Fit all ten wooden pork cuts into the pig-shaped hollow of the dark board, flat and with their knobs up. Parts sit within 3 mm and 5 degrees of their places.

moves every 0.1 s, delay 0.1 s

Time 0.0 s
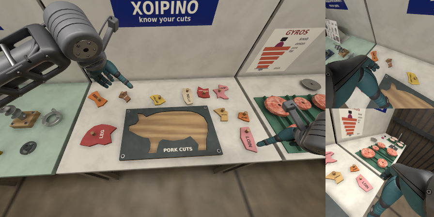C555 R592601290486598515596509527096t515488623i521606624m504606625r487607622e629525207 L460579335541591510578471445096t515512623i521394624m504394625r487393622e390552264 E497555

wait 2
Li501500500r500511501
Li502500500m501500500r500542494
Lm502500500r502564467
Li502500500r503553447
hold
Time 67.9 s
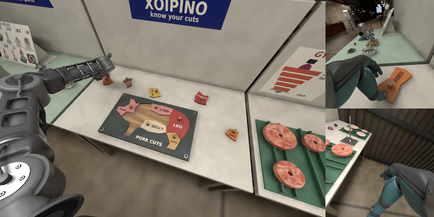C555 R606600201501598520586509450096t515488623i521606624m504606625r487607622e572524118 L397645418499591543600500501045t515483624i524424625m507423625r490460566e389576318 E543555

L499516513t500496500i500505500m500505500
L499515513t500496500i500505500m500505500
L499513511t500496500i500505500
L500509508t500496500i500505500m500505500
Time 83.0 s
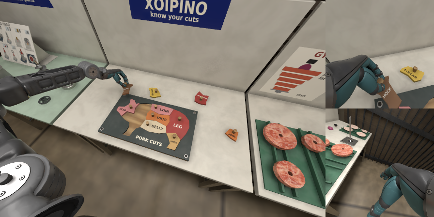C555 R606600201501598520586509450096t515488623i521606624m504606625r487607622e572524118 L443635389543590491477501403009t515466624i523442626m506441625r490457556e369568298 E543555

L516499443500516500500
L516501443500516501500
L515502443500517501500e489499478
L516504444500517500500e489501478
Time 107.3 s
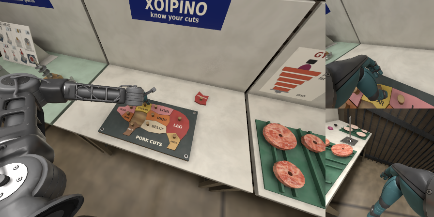C554 R604597205501598520586509450096t515488623i521606624m504606625r487607622e571521122 L476636367530594518550501413046t515484624i524422626m506423625r490460563e386571320 E543555

L555477505501495498500
L558485505501494498500i500501500e558500526
L560493505501494498500
L560498506501495498500
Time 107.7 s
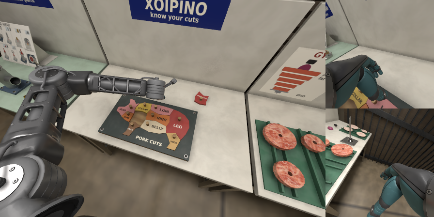C554 R604597205501598520586509450096t515488623i521606624m504606625r487607622e571521122 L499627370531593522556501417046t515484625i524423625m506423625r490460566e405572330 E543555

L560503505501495498500
L560506505502494497500
L559509505502494497500e563506500
L558512505502495498500
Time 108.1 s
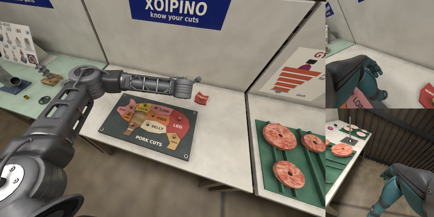C554 R604597205501598520586509450096t515488623i521606624m504606625r487607622e571521122 L525628372532591526563500422046t515484625i524423625m506423625r490460566e432575335 E543555

L557515505502495498500
L555520504502495497500
L546522503502496497500
L535522502502497498500
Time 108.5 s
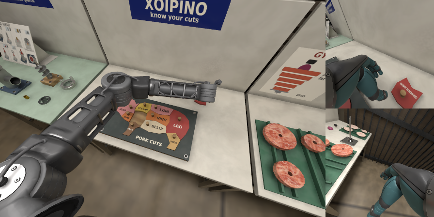C554 R605597205501598520586509450096t515488623i521606624m504606625r487607622e571521122 L548635375533590530569499427046t515484625i524423625m506423625r490460566e458579331 E543555

L521519503502498499500
L511517502
L504510501
hold
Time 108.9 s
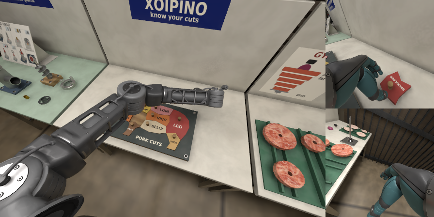C554 R604597205501598520586509450096t515488623i521606624m504606625r487607622e571521122 L557643375533589532571500429046t515484625i524423625m506423625r490460566e471584325 E543555

L500500500500500500500
hold
hold
L504506504t500495500i500505500m500505500
L507511508
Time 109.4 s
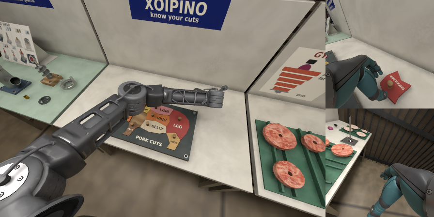C554 R604597205501598520586509450096t515488623i521606624m504606625r487607622e571521122 L557643376533589533571500429046t515484625i524423625m506423625r490460566e471584325 E543555

L510514509t500495500i500505500m500505500e516502490
L510513509t500495500i500505500m500505500e517502489
L508511508t500495500i500505500m500505500
L505510506i500505500m500505500
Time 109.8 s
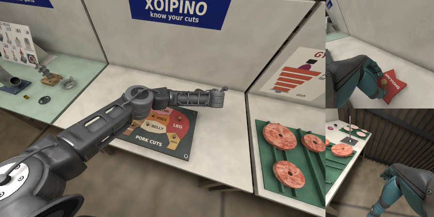C554 R605597205501598520586509450096t515488623i521606624m504606625r487607622e571521122 L561649379533589532571500429033t515478625i524430625m506429625r490460566e477586321 E543555

L503505503t500495500i500506500m500505500
Lt500495500i500505500m500505500
Lt500495500i500506500m500505500
Lt500495500i500506500m500505500
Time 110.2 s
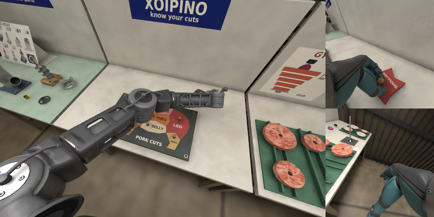C554 R605597205501598520586509450096t515488623i521606624m504606625r487607622e571521122 L562651381533589532571500429021t515472625i524437626m506436625r490460566e480587319 E543555

Lt500495500i500506500m500505500
Lt500495500i500506500m500505500
Lt500497500m500505500
Lt500500499i499501500m500505500
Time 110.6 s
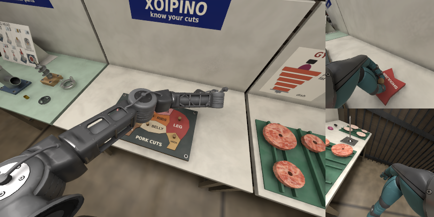C554 R605597205501598520586509450096t515488623i521606624m504606625r487607622e571521122 L562651381533589533571500429011t515468625i525442626m506441626r490460566e480587319 E543555

Lt500494498i499504498m500501499
Lt501489497i498506498m500502498r500500498
Lt501485496i499506498m500503498r500500497
Lt501489497m500503498
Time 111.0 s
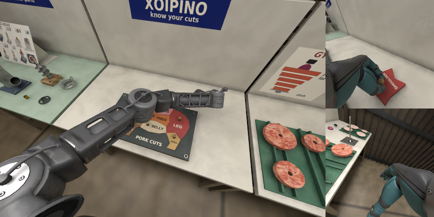C554 R604597205501598520586509450096t515488623i521606624m504606625r487607622e571521122 L562651380533589532571500429010t515468624i524443626m506442625r490460565e480587319 E543555

Lm500504498r500500497
Lr500500497
L500497500
L500494500t502490497m499505498r500500497
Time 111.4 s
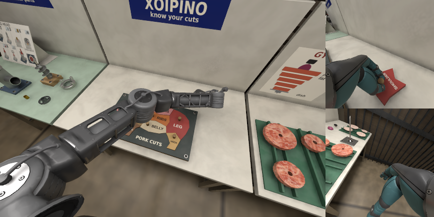C554 R604597205501598520586509450096t515488623i521606624m504606625r487607622e571521122 L562651380533589532571500429009t515467624i524443626m507442625r490460561e480587319 E543555

L500490501t502489497
L500486501i498507498r500499497
L500482500
L500482500r500499498
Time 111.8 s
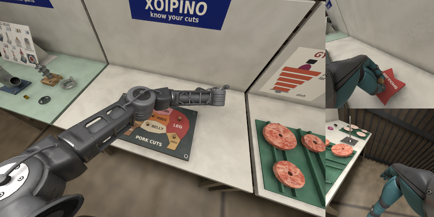C554 R604597205501598520586509450096t515488623i521606624m504606625r487607622e571521122 L562646381533589533571500429009t515467624i524443626m506442625r490459558e479585320 E543555

L500488500t502488497r500499499
Lt502487496i499507497m500505498
Lr500499499
hold
